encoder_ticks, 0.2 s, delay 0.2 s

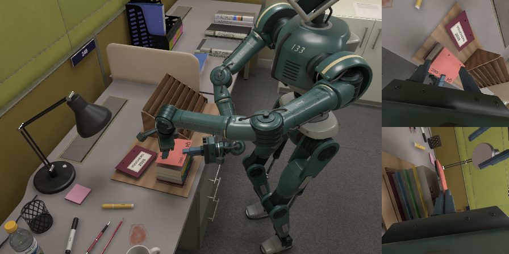R joints 56 -8 -122 66 -13 -100 37, 510 31 125, 97 -22 -7, 6 -4 100, 2. L joints 85 20 -93 59 -78 67 -145, 606 76 229, 8 -34 -94, -3 -94 33, 70. Torso joints 467. Base. Camera 703 883 1047, -18 -72 -67, -96 26 -2
2690,1955,663,2801,1895,915,2470,2,3010,2279,985,2721,1155,2813,395,70,467,0,0,2048

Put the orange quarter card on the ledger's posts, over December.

2688,1964,676,2811,1907,932,2473,0,3010,2279,985,2721,1155,2813,395,70,467,0,0,2048
